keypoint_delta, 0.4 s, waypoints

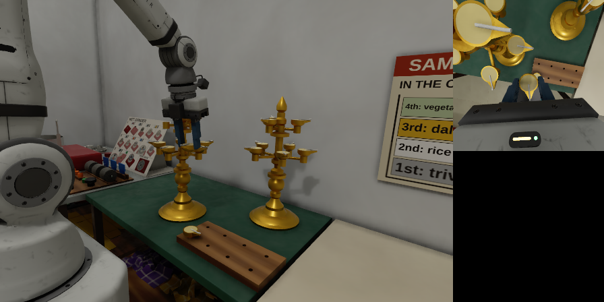R -97 110 641, 8 98 18, 90 0 -43, 39. Camera 369, 1 20 98, 100 -3 0

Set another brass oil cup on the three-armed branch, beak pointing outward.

R435441570542500500494500477
